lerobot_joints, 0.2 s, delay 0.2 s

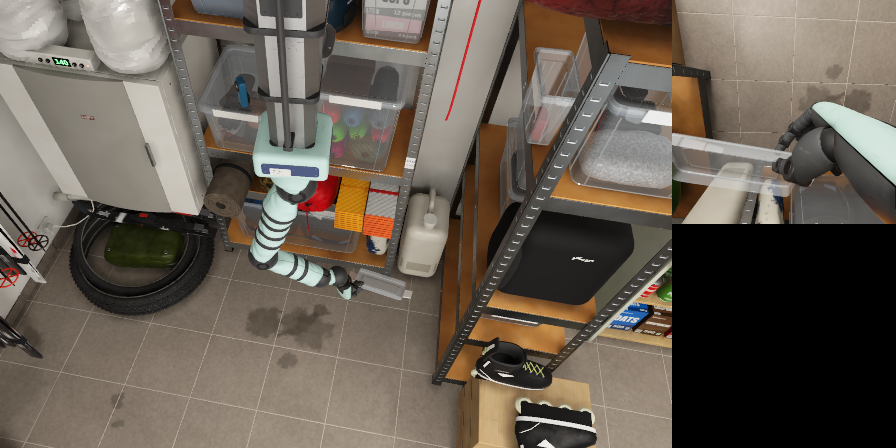R joints 83 -24 82 -18 -38 154, 121 -219 504, 64 -59 -50, -37 34 -87, 0, tips 15 34 124, 21 54 124, 5 45 63, -12 43 55, -28 40 51. Torso joints 302. Base. Camera -903 -138 2341, 58 2 -81, 7 -100 3
{"j1.pos": 82.6, "j2.pos": -24.3, "j3.pos": 81.8, "j4.pos": -18.5, "j5.pos": -38.0, "j6.pos": 154.0, "grip.pos": 0, "thumb_x.pos": 15.2, "thumb_y.pos": 33.8, "thumb_z.pos": 123.9, "index_x.pos": 21.0, "index_y.pos": 53.8, "index_z.pos": 124.5, "middle_x.pos": 5.0, "middle_y.pos": 44.7, "middle_z.pos": 62.8, "ring_x.pos": -11.8, "ring_y.pos": 42.7, "ring_z.pos": 55.4, "little_x.pos": -27.8, "little_y.pos": 40.5, "little_z.pos": 51.2, "t1.pos": 302.2, "forward.pos": 0.0, "left.pos": 0.0, "turn_left.pos": 0.0}

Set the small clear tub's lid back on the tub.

{"j1.pos": 82.4, "j2.pos": -23.8, "j3.pos": 80.3, "j4.pos": -18.1, "j5.pos": -36.9, "j6.pos": 153.6, "grip.pos": 0, "thumb_x.pos": 23.4, "thumb_y.pos": 67.7, "thumb_z.pos": 106.9, "index_x.pos": 19.0, "index_y.pos": 29.3, "index_z.pos": 111.2, "middle_x.pos": 5.0, "middle_y.pos": 44.4, "middle_z.pos": 63.4, "ring_x.pos": -11.5, "ring_y.pos": 41.9, "ring_z.pos": 56.1, "little_x.pos": -27.6, "little_y.pos": 40.6, "little_z.pos": 51.2, "t1.pos": 346.7, "forward.pos": 0.1, "left.pos": -0.2, "turn_left.pos": 0.0}
